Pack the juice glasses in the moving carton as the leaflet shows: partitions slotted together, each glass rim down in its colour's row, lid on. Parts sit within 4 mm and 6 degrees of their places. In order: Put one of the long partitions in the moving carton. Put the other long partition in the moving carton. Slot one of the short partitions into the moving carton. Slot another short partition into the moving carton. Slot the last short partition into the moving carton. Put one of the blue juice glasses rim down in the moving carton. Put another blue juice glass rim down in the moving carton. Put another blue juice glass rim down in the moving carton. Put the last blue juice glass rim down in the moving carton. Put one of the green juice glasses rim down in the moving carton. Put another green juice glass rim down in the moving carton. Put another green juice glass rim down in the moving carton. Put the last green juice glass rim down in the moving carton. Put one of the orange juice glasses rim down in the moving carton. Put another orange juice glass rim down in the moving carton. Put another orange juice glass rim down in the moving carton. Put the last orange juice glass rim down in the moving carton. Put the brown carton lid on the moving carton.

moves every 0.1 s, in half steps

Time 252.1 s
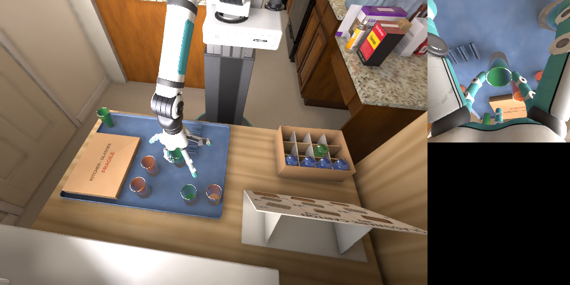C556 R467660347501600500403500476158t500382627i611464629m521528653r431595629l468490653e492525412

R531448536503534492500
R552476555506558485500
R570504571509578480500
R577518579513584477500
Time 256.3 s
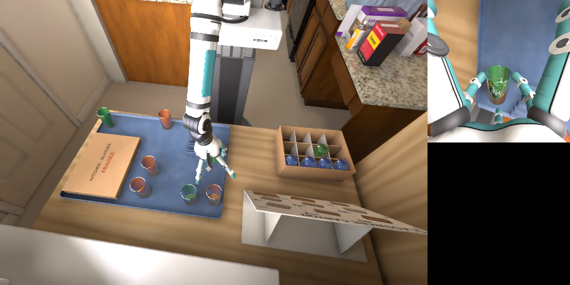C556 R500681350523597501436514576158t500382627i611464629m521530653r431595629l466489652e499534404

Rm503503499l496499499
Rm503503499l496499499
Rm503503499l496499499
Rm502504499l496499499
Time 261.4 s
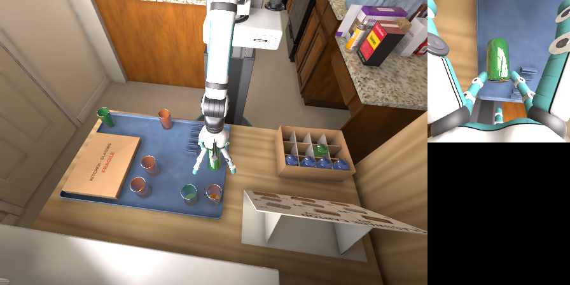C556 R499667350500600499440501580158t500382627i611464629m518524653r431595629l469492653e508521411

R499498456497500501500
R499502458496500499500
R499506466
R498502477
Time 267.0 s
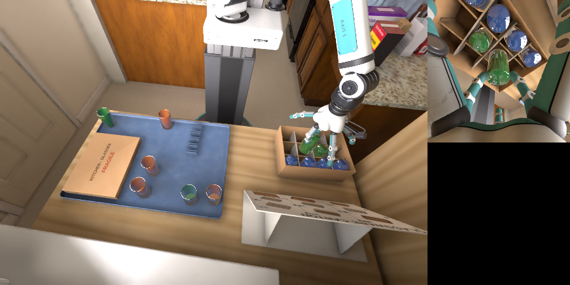C556 R595650357500600500403500526158t500382627i611464629m518524653r431595629l469491653e555519422

hold
hold
R499498502
R499500502500498500500
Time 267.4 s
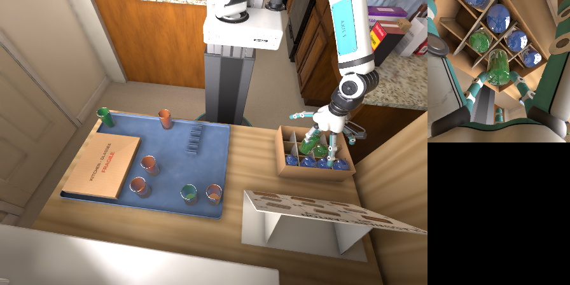C556 R595651357500600500403500526158t500382627i611464629m518524653r431595629l469491653e555519422

R499508502
R499512502
R499508502
hold
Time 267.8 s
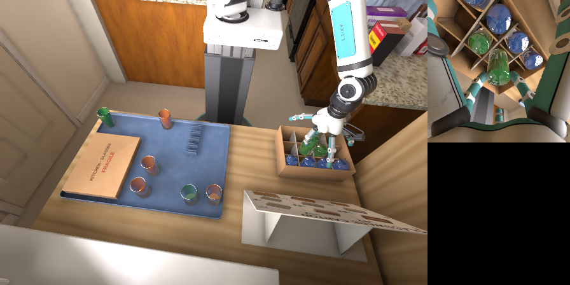C556 R595653357500600500403500525158t500382627i611464629m518524653r431595629l469491653e556521421

hold
hold
hold
R498516503
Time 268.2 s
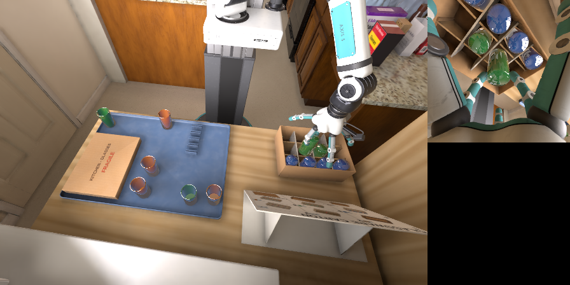C556 R595653357500600500403500525158t500382627i611464629m518524653r431595629l469491653e556521421

R498534503500502500500
R498544503
R499542502
R498538503
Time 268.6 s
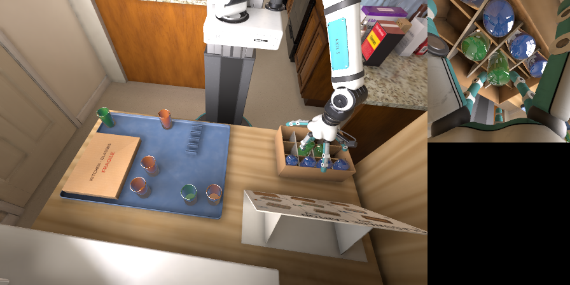C556 R595663357500600500403500526158t500382627i611464629m518524653r431595629l469491653e558526418

R498532503
R499522502
R498514503
R499506502
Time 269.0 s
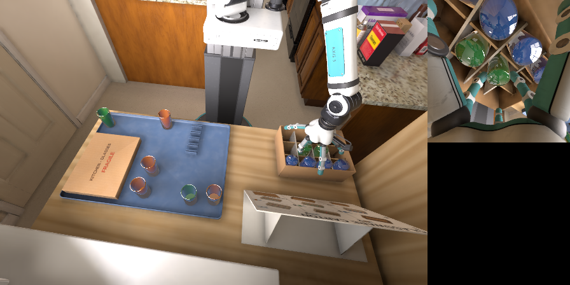C556 R595668357500600500403500526158t500382627i611464629m518524653r431595629l469491653e559530416

hold
hold
R498498503
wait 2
Rm503504500l496498500
hold
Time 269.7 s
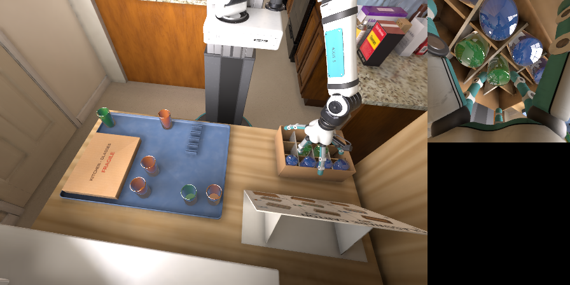C556 R595668357500600500403500526158t500382627i611464629m518525653r431595629l468491653e559530416

Rl496497500
Rm502504499l496498499
Rm502504499l496498499
Rm502504499l496499499
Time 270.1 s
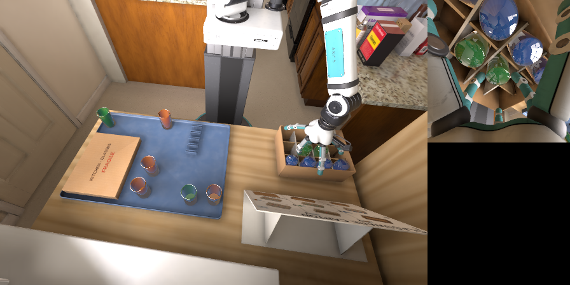C556 R595668357500600500403500526158t500382627i611464629m521529652r431595629l463488653e559530416

Rm503503499l496499499
Rm503503499l496499499
Rm503503499l496499499
Rm502504499l496498499
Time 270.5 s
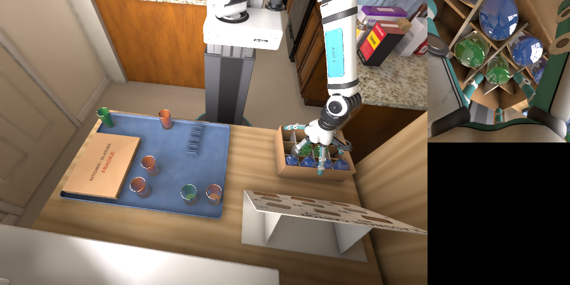C556 R595668357500600500403500526158t500382627i611464629m524533651r431595629l459487652e559530416

Rm502504499l496498499
Rm502504499l496499499
R499494502m502502498l499500498
R494474501m500500498
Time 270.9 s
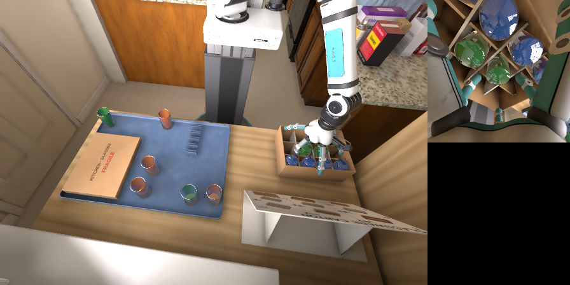C556 R595668357500600500403500526158t500382627i611464629m526537650r431595629l455485650e559530416

R485456497500498500500m499498498l502501498
R454458486500484500500m499498498l503501498
R420476472500470500500l503501498
R394488460500464500500
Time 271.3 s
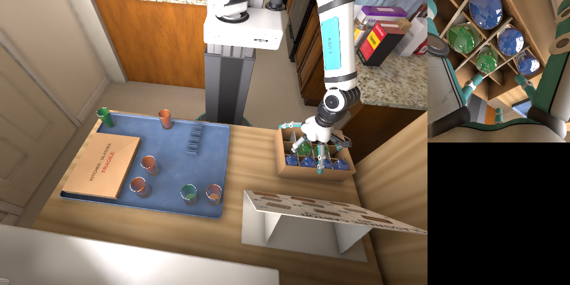C556 R586661354500600500401500515158t500382627i611464629m525535647r431595629l459487647e553525416

R385492456500460500500
R382494456500458500500
R381496458500460500500
R379496457500460500500
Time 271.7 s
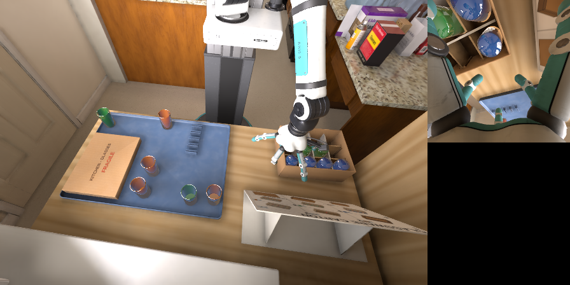C556 R561660344501600500401501484158t500382627i611464629m525535647r431595629l459487647e540524411

R380494455499458502500
R382494456499458502500
R382496456500460500500
R380496455500460500500
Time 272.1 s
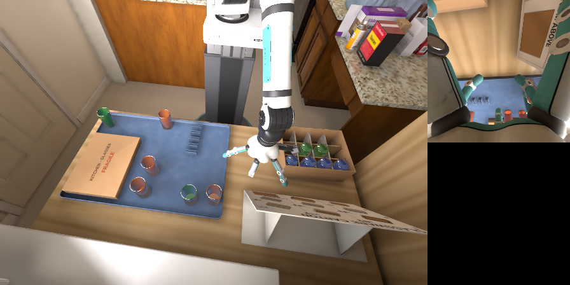C556 R535660334501600501411501455158t500382627i611464629m525535647r431595629l459487647e526527407

R379494457499458502500
R382494456497458501500
R382496456497460501500
R382496456499460502500
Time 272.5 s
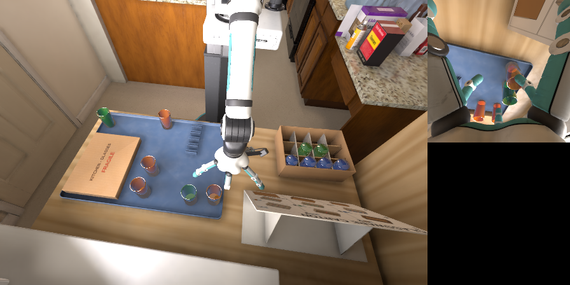C556 R510659324501600500429501430158t500382627i611464629m525535647r431595629l459487647e513532403

R384494458499460502500
R392494460500462500500
R403496465500466500500
R428498475499476502500
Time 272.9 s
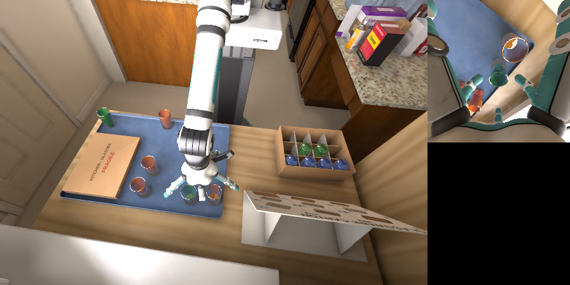C556 R486658314501600501452501412158t500382627i611464629m525535647r431595629l459487647e502543400

R452496485499484502500
R476496493
hold
hold
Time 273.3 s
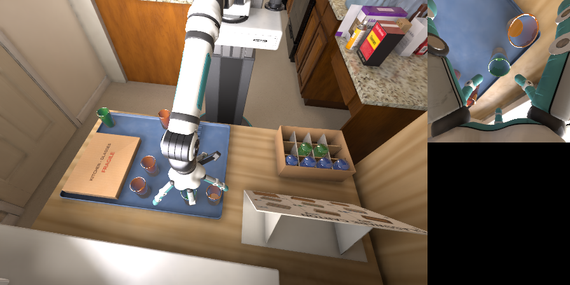C556 R480658312501600501458501409158t500382627i611464629m525535647r431595629l459487647e499547399

hold
hold
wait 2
R502518501498498499500
R502538501497498501500
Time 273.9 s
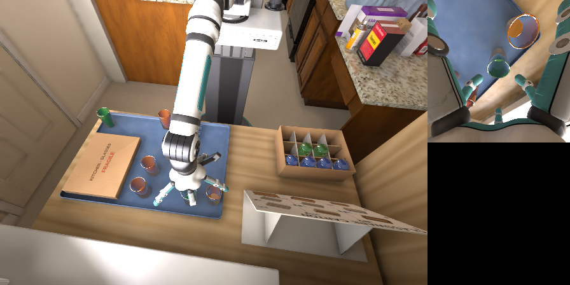C556 R480661312501600500459500409158t500382627i611464629m525535647r431595629l459487647e499547399

R501544503
R499534502
R499518502
hold
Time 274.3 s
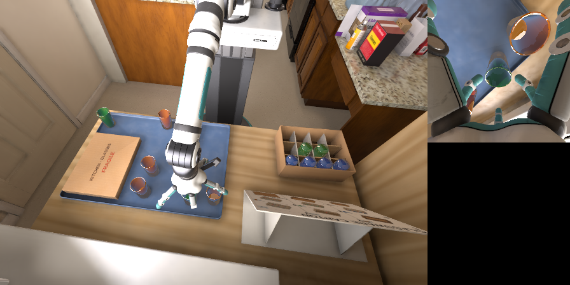C556 R480668312500600500459500409158t500382627i611464629m525535647r431595629l459487647e499552398

R501498503
hold
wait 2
Rm497497501l504501501
hold
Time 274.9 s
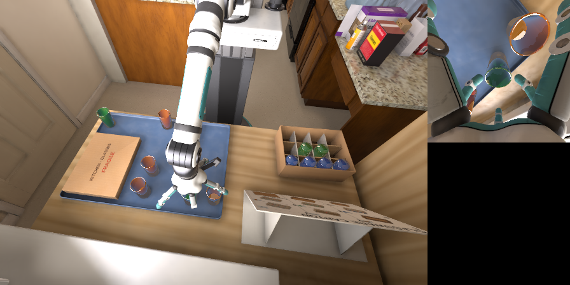C556 R480668312500600499459499409158t500382627i611464629m524534647r431595629l461487647e499552398

Rm498497501l504501501
Rm498496501l504501501
Rm498496501l504501501
Rm498496501l504501501
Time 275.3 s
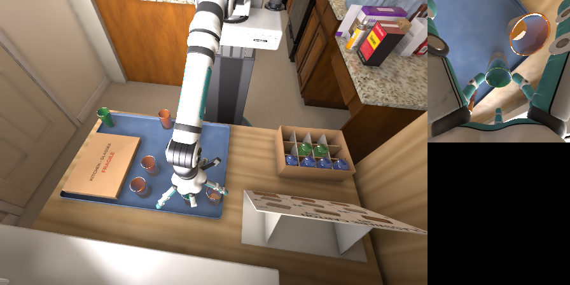C556 R480668312500600499459499409158t500382627i611464629m522529648r431595629l465488649e499552398

Rm497497501l504501501
Rm497497501l504502501
Rm497497501
Rm497497501l504503501
Rm496497501
hold
R499496502l504503501
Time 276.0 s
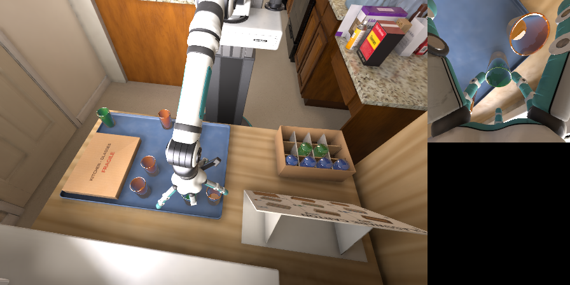C556 R480667312500600499459499409158t500382627i611464629m520527652r431595629l466489652e499552398

R498478503m496498501l504502501
R495460511498500499500
R482464534490496493500
R469478556481492485500
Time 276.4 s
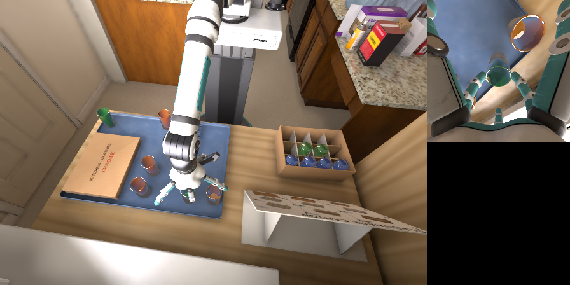C556 R479662314502600496460497408158t500382627i611464629m520529654r431595629l466489654e498544401

R461490568475492483500
R461498568477492484500
R468502558480494487500
R476502542485496490500
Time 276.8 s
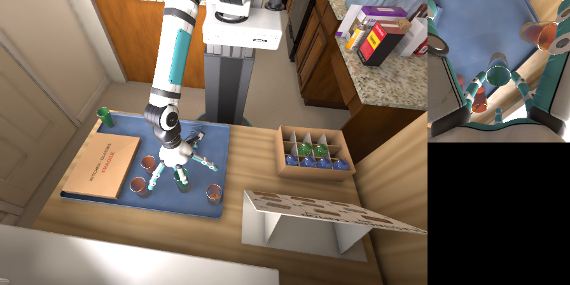C556 R472661327513597482464487408158t500382627i611464629m520528654r431595629l466489654e490531409

R486500527490496493500
R494498513497498498500
hold
hold
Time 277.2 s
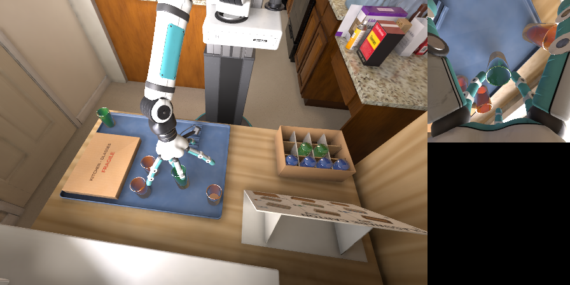C556 R470662331517596476465483408158t500382627i611464629m520528654r431595629l466489654e488529411

R501498503
R501498503
hold
R502498501
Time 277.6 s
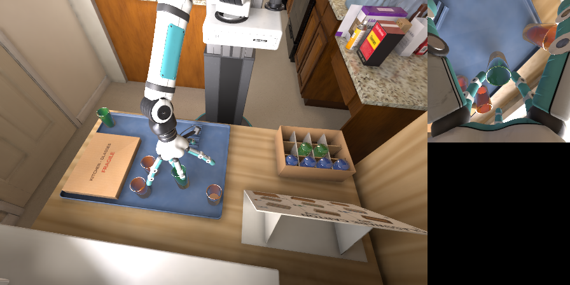C556 R470662331517596476465483408158t500382627i611464629m520528654r431595629l466489654e488529411

R503498502
hold
hold
hold
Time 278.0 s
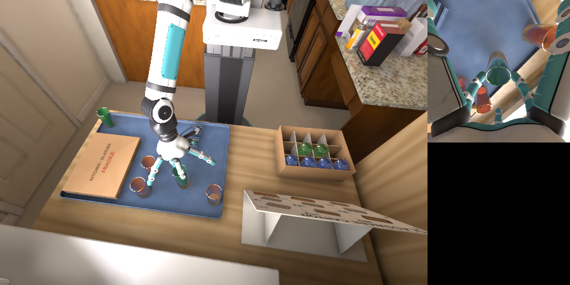C556 R470662331517596477465483408158t500382627i611464629m520528654r431595629l466489654e488529411

R501510503
R502522504
R506522506
R509514508
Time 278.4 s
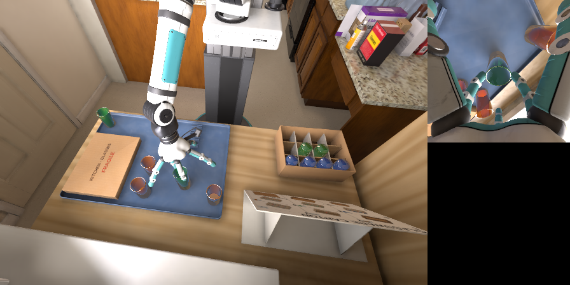C556 R471666331517596477465484408158t500382627i611464629m520528654r431595629l466489654e488531410

R517508514
R524504518
R534502525
R539504529
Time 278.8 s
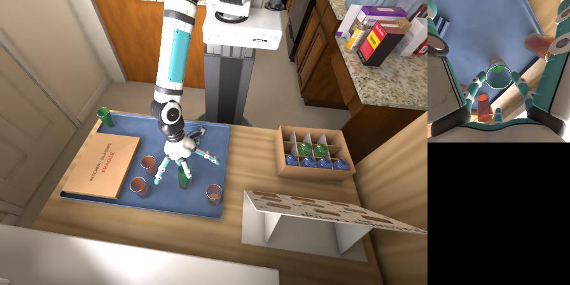C556 R475667334517596476465483408158t500382627i611464629m520528654r431595629l467489653e490529411

R544508532502500501500
R545512530505500503500
R540518527508500506500
R533522522512500508500
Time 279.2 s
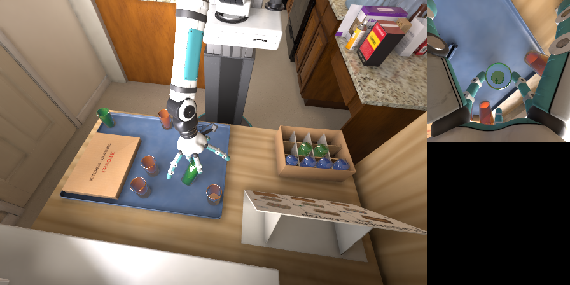C556 R485670341514597480466485407158t500382627i611464629m519528654r431595629l467490653e495526410

R528526519512500508500
R523526516507500504500
R517528514500500500500
R513526513493500496500
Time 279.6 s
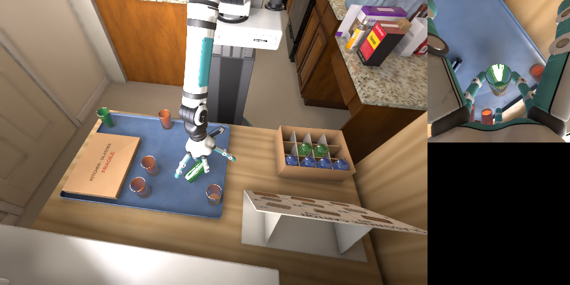C556 R490676344511598484466489407158t500382627i611464629m520528654r431595629l467490653e498529408

R508520510493500496500
R504516508
R504510505
R502506504
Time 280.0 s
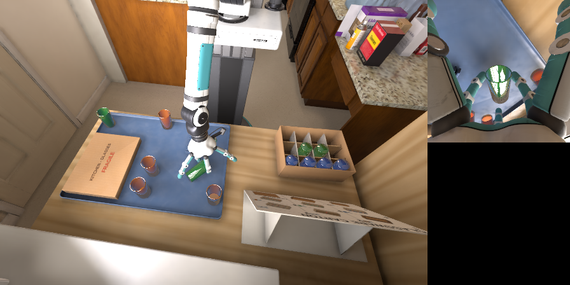C556 R492680345513597482466487407158t500382627i611464629m520528654r431595629l467490653e497531407

R501502503
hold
hold
Rm503503500l496498500
hold
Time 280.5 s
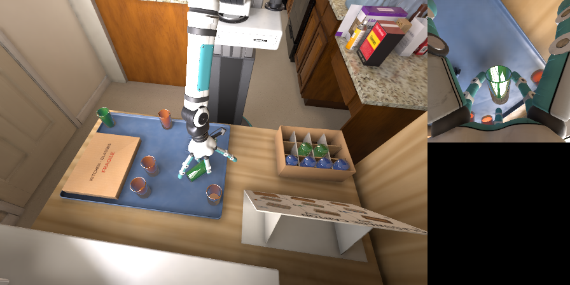C556 R492681345513597482466487407158t500382627i611464629m521529653r431595629l465489653e497531406

Rm503503499l496498499
Rm503504499l496499499
Rl496499499
Rm503504499l496499499
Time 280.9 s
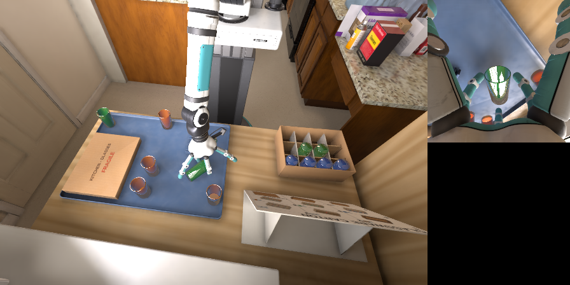C556 R492681345513597482466487407158t500382627i611464629m524533653r431595629l461488652e497531406

Rm503504499l496498499
Rl496498499
Rm503503499l496498499
Rm503503499l497499499
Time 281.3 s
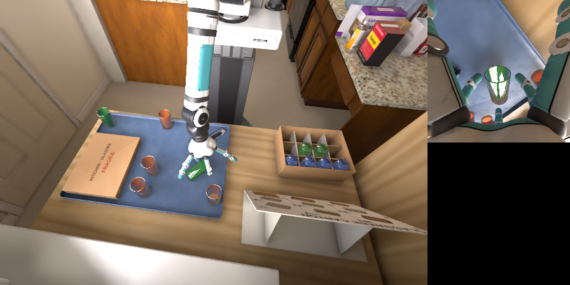C556 R492681345513597482466487407158t500382627i611464629m527537651r431595629l456486651e497531406

Rl498500499
Rm500501499l500500499
Rm499500499l501500499
Rm499499499l502500499
Rm499499499l502501499
Rm499498499l502501499
Rm499498499l502501499
Rm499498499l502501499
Rm499498499l502501499
Rm499498499l502501499
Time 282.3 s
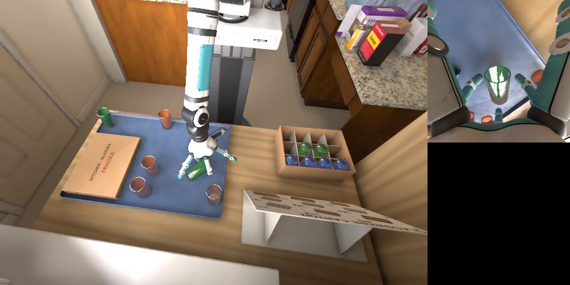C556 R492681345513597482466487407158t500382627i611464629m526535648r431595629l460487648e497531406

R487500494m499498499l502500499
R469502481500496500500m499499499l501500499
R453504470500494500500
R444504465498494499500
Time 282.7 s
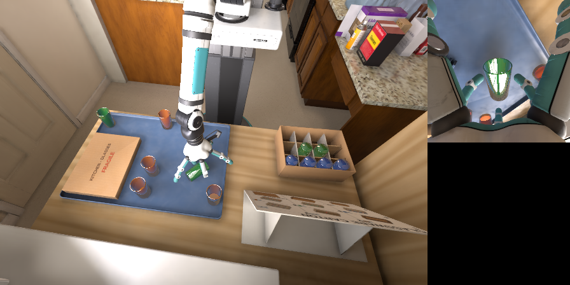C556 R488681342513597482468487406158t500382627i611464629m524533647r431595629l461487647e494535406

R448502467498494499500
R459502475500496500500
R475502483
R490500493
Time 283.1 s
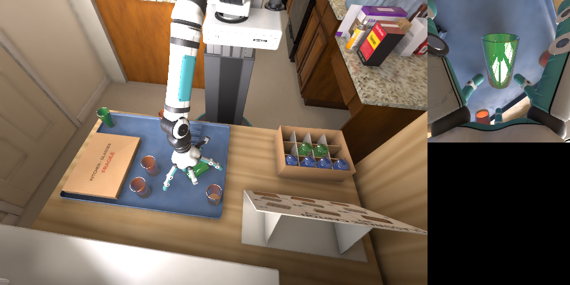C556 R478682336514597482471487405158t500382627i611464629m524533647r431595629l461487647e490540405

R497498501
hold
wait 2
Rm497497501l504501501
hold
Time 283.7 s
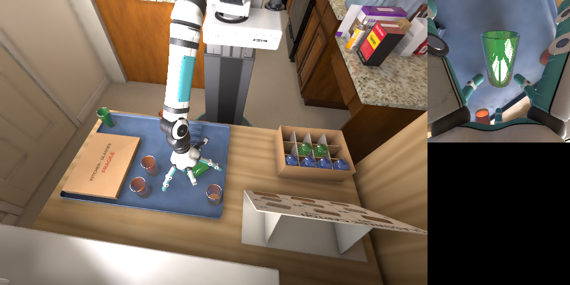C556 R477682335514597482471487405158t500382627i611464629m524533647r431595629l462487647e490540405

Rm497497501l504501501
Rm498496501l504502501
Rm498496501l504502501
Rm498496501l504502501
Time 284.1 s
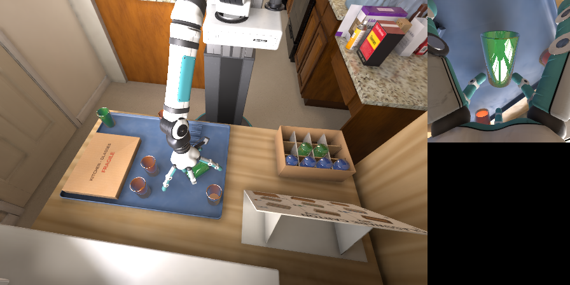C556 R477682335514597482471487405158t500382627i611464629m521529649r431595629l466489648e490540405

Rm497497501l504501501
Rm497497501l504501501
Rm497497501l504501501
Rl504501501
